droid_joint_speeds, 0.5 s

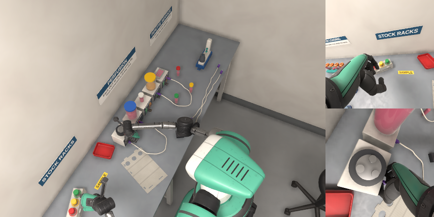R joints 78 11 -59 55 50 -100 137, 644 -83 34, 17 48 -86, -16 -85 -51, 0, tips 12 38 105, 18 61 109, 7 45 62, -10 43 56, -22 42 51. L joints 83 75 -51 110 72 -78 65, 546 318 264, 16 -33 -93, -91 -42 0, 16, tips 17 -25 106, 17 -69 107, 6 -44 74, -10 -41 66, -21 -39 60. Torso joints 216. Base. Camera 44 479 1594, 28 -48 -83, -88 -47 -3

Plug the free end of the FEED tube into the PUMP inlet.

[-0.03, 0.11, -0.06, 0.22, 0.08, -0.04, 0.11, 1.00, 0.000, 0.000, 0.000, 0.000, 0.000, 0.000, 0.000, 0.000, 0.000, 0.000, 0.000, 0.000, 0.000, 0.000, 0.000, 0.00, 0.02, 0.01, 0.02, 0.01, 0.00, 0.01, 0.83, 0.000, 0.000, 0.000, 0.000, 0.000, 0.000, 0.000, 0.000, 0.000, 0.000, 0.000, 0.000, 0.000, 0.000, 0.000, 0.000, 0.001, 0.000, 0.001]
